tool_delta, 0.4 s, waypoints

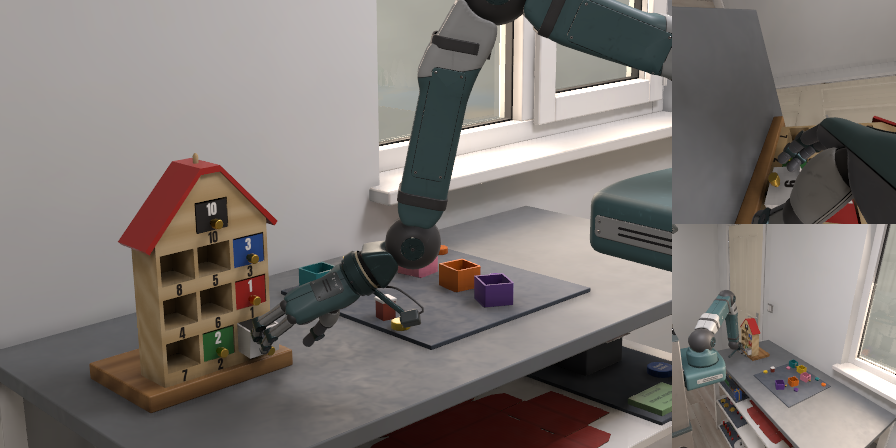R -85 571 1483, -43 77 48, -84 -14 -52, 58, tips 15 10 125, 21 83 126, 4 83 125. Base. Camera 638, -1 26 97, 100 3 0

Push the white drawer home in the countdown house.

R479504518502501503501t500500500i500500500m500500500 B500500500
